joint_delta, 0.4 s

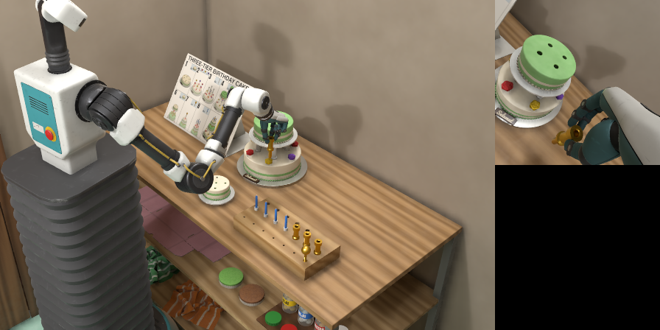R joints 25 30 104 29 -91 7, 526 -373 263, 0 0 -100, 100 -1 0, 18, tips 15 29 124, 24 60 126, 6 63 125, -10 41 60, -22 41 54. Torso joints 446. Base. Camera -1005 -1460 1443, 65 50 -57, 61 -79 0

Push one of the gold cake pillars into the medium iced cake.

R684336333341465423485t500504499i499496499m500498499r500500500l501499500 B500500500
